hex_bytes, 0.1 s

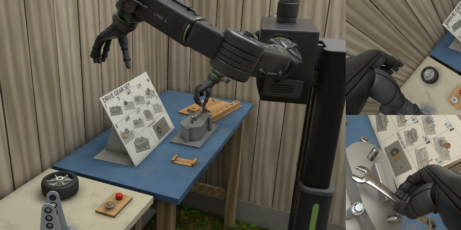R 151 649 1798, -2 100 0, -96 -2 -26, 8, tips 12 28 105, 19 50 105, 5 49 105, -9 36 47, -18 35 42. L -151 278 1090, 0 100 0, 80 0 -60, 81, tips 13 10 103, 18 -89 104, 3 -90 105, -11 -90 102, -24 -88 86. Base. Camera 782, 1 37 93, 100 -2 0

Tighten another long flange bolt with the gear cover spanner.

79079580C8017FE8E4FFF800800800800800800800800800800800800800800800800800800800800800000800800800800800800800800800800800800800800800800800800
